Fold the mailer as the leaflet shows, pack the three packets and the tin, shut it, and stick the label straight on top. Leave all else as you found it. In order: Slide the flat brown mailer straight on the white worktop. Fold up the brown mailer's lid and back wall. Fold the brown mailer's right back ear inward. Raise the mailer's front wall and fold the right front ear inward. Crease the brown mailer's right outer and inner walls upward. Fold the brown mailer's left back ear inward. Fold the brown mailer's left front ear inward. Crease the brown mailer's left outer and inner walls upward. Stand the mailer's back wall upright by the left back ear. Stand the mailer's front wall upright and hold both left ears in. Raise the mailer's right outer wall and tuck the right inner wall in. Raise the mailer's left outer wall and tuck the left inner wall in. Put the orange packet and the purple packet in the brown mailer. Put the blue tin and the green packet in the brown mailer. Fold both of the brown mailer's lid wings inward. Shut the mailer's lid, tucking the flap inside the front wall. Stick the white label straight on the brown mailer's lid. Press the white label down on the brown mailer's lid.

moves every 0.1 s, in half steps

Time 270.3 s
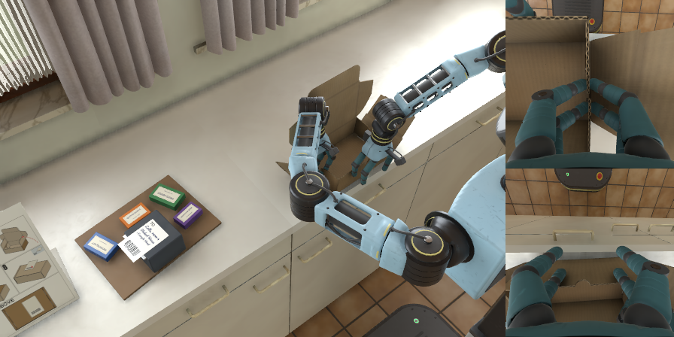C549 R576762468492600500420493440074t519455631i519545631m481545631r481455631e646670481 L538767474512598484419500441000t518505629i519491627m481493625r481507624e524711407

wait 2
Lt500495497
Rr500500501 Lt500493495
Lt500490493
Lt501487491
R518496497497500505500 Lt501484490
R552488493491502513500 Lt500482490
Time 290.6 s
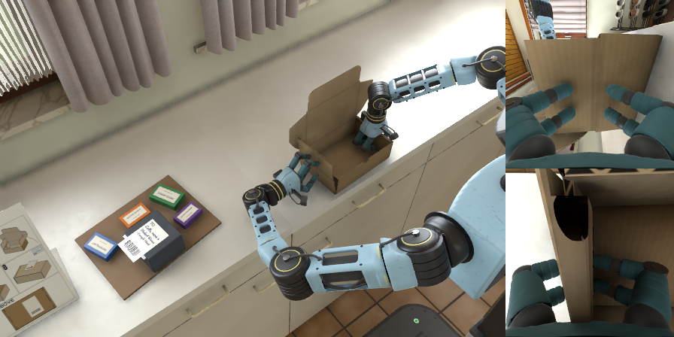C549 R585779508502600502420503441006t519488608i519510607m481510607r481489607e653693494 L535757471580497560502600502037t519526611i519473612m481473612r481527611e513732370

L510504506493500512500i500499500m500499500r500500499
L510506506491500513500t500493497i500509497m500510496r500490496
L513506509488500516500t500488493i500517491m500518490r500482490
L515506511486500518500t500501500i500500499m500500499r500501500
L518506512483500523500
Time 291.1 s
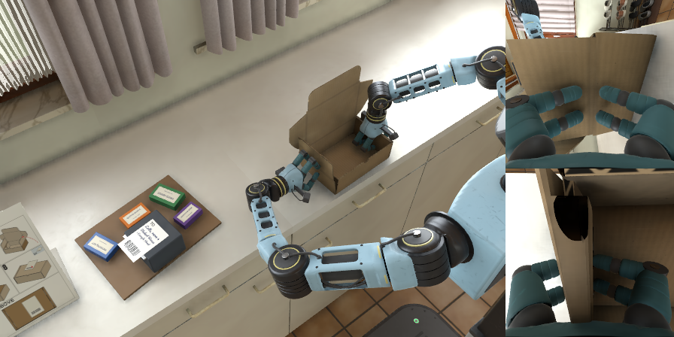C549 R585779508502600502420503441006t519488608i519510607m481510607r481489607e653693494 L537758472580509559493600495018t519519607i519484606m481485606r481515605e512729369

L518508512482500525500i500489504
L518508512478500528500i500494502m500493503r500505502
L520508513475500531500m500495502
L518510512474500536500
L518512512473500538500
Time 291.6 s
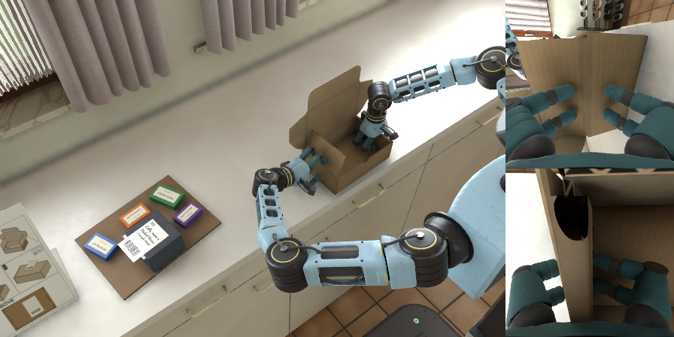C549 R585779508502600502420503441006t519488608i519510607m481510607r481488607e653693494 L540760474576533556473594480034t519525609i519475609m481475609r481525610e510722371

L518514512469500541500m500496502
L518516512468500543500
L515516511468500543500
L513518509466500544500e503440545
Re494506500 L510520506466500544500e507438552
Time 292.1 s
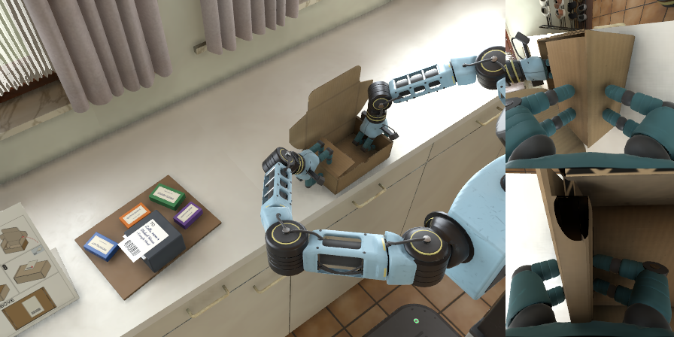C549 R585779508502600502420503441006t519488608i519510607m481510607r481488607e653693494 L542764476562564546449577462034t519525609i519475609m481474611r481525610e510712376

L505522505466500546500i500499501m500498500
L505522503466500546500
L503522503466500546500
L502526501466500546500
L501530502468500545500m500499500
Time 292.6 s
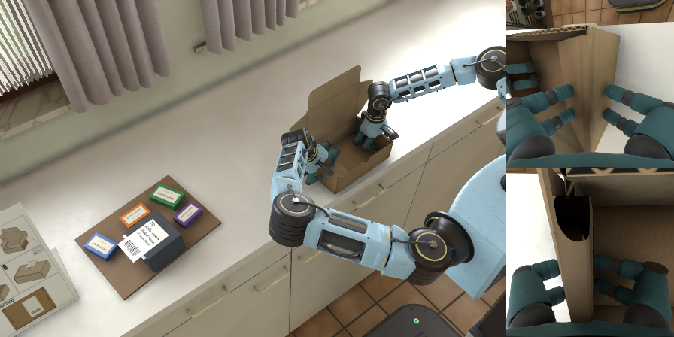C549 R585779508502600502420503441006t519488608i519510607m481510607r481489607e652692494 L543768476539588529430548448034t519525609i519475610m481474610r481525610e513701387

L501534502468500543500m500499499
L500534500468500543500
L500534500469500541500
L500532500471500541500
L499526498477500533500
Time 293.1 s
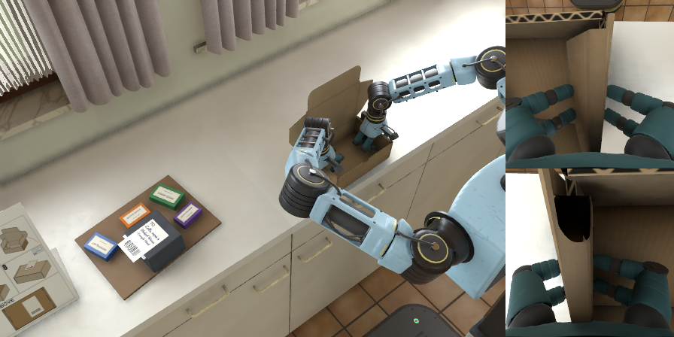C549 R585779508503600502420503441006t519488608i519510607m481510607r481489607e652692494 L542775476512599508420514441035t519525609i519474610m481475610r481525610e521696401

hold
hold
hold
hold
L499502498497498505500t500495499m500499500r500496499
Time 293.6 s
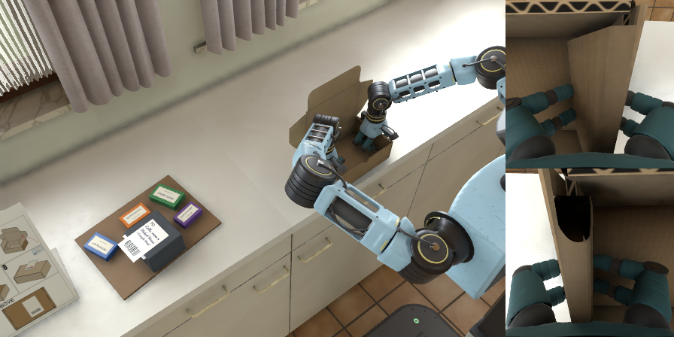C549 R585779508503600502420503441006t519488608i519510607m481510607r481489607e652692494 L542777476503600502419504441035t519525609i519474610m481475609r481525610e524695405

L497504497496498507500t500495500
L495504497495500505500t500498500m500500501r500499500
L495504495t500496497i500511495m500510495r500492496
L495504495t500490493i500520488m500519488r500484489
L495504495t500486489i500524481m500524481r500479482
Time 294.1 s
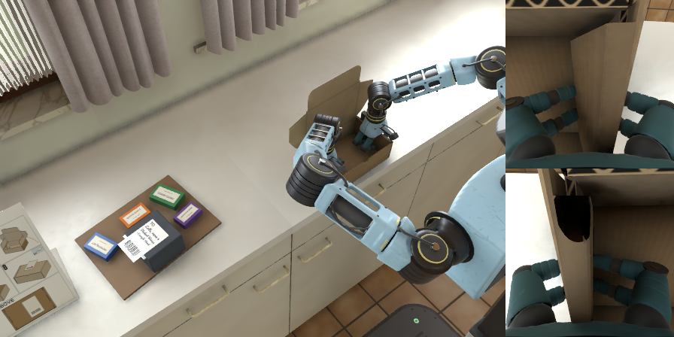C549 R585779508503600502420503441006t519488608i519510607m481510607r481489607e652692494 L541778475500600500420500441023t519519607i519480608m481480607r481519607e524694406

Rr500503499 L495502495t500489492i500519486m500518486r500482486
L497500495i500512492m500512493r500486490
L497498497t500491492i500508497m500508497r500485490
L497498497t500488491i500508498m500509497r500483489
L497500497
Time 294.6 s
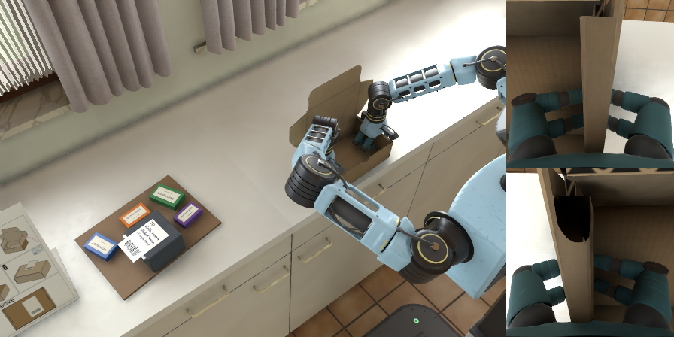C549 R585779508502600502420503441006t519488608i519510607m481510607r481489607e653692494 L539778474500600500420500440004t519512606i519492603m481492602r481511605e524694405

L497500497i500509496m500510495
Lt500490492m500511494
Li500510494r500485486
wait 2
R501500498497500503500t500500499m500499499r500501499 L499510498t500495496i500505497m500506497r500491493
R501492498t500499500i500499500m500499500r500499500 L499516498t500500499i500501500m500500499r500500501
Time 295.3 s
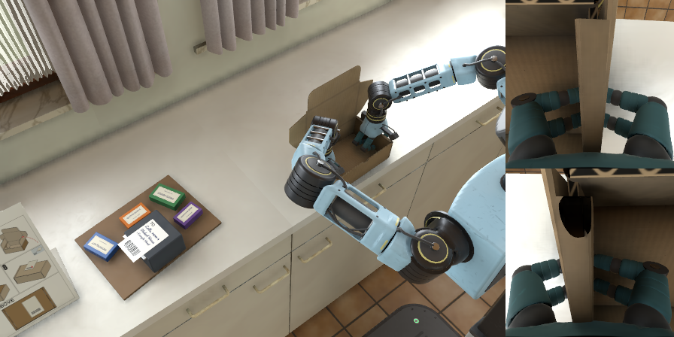C549 R585779508502600502420503441007t519488608i519511607m481511607r481488607e653692494 L539778474500600500420500441004t519511606i519491604m481491604r481511606e523695405

R501486498497500505500t500498500i500502500m500502500r500498500 L499508496t500502500i500498500m500498500r500502500
R499480498t500496500i500504500m500504500r500496500 L499498496t500504500i500496501m500496501r500504500
R500462500499500502500t500490500i500512500m500512500r500489500 L499490496t500511502i500489503m500489503r500511501
R499442498t500488502i500514503m500516503r500488503 L499482498t500515504i500484506m500483506r500516504
R501410498m500512503r500490503 L501464498t500511504m500483506r500511504
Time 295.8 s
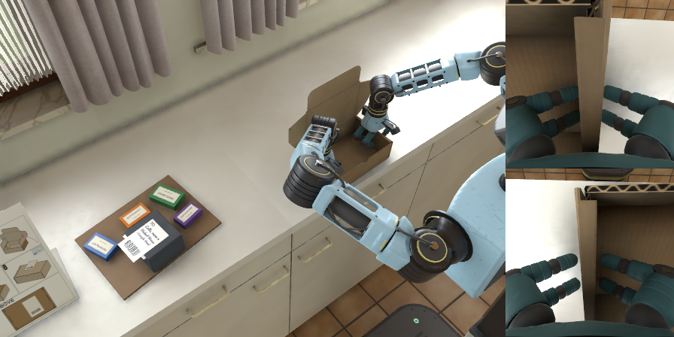C549 R585772508500600500420501441029t519477609i519522609m481523609r481478608e655690494 L539777474500600500420500441028t519523609i519479608m481479608r481523608e523694404

R505386495 L501442498i500492504m500491504
R520380482m500502501 L501410498m500498502
R538388470 L504386493
R551400458500500500500r500499501 L513374472
R562406451502500501500 L519376447e495436448
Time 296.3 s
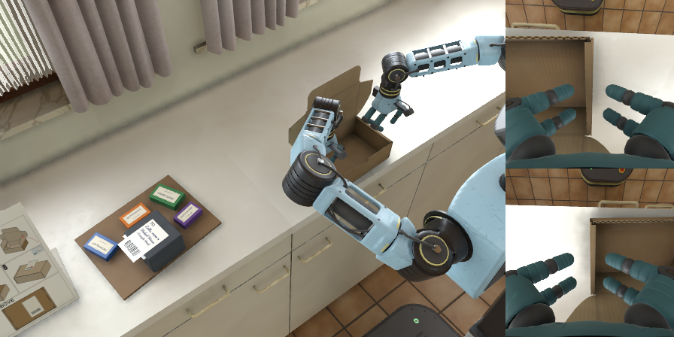C549 R591750504499600501420500441036t519474610i519526610m481526610r481474610e664679492 L540758472500600500420500441036t519526610i519474610m481474611r481526610e522686400

R570416445510502506500 L506384434501500502500
R580424440515502511500 L480394433503502503500
R583430439520502513500e608460472 L445402438503502505500
R585434439520504513500e609468467 L418410445505504505500
R585436439522504513500 L400414449506504507500
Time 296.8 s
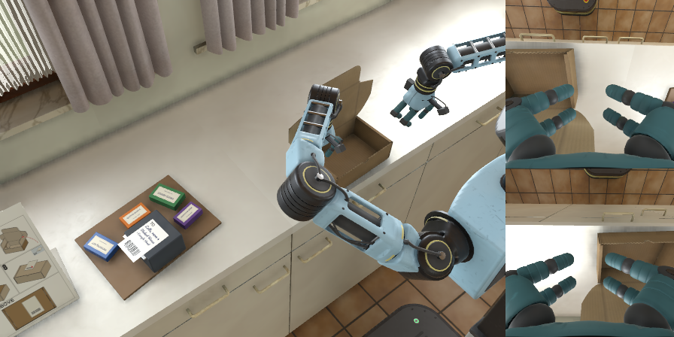C549 R606735492491599513419500442036t519474610i519526610m481526610r481474611e685670487 L532737460497600504419500442036t519526610i519474610m481474611r481526610e519677384

R582440442520504513500 L397420454508504506500
R559456456515502511500 L425442466
L458468480
R514492490 L483488492
hold
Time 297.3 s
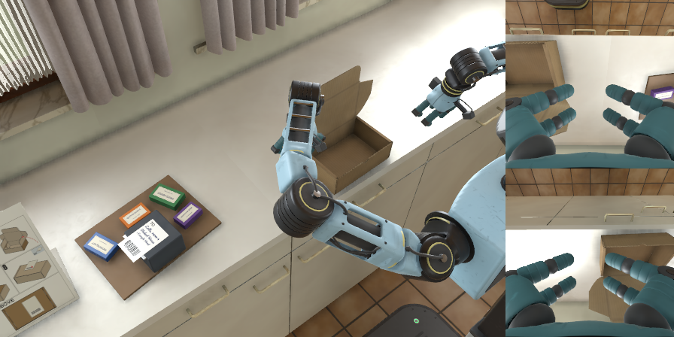C549 R615728486485596522418500443036t519474610i519526610m481526610r481474611e699670483 L520728455495600507418500443036t519526611i519474610m481474611r481526610e517677375

hold
hold
hold
hold
R503498495 L501498496
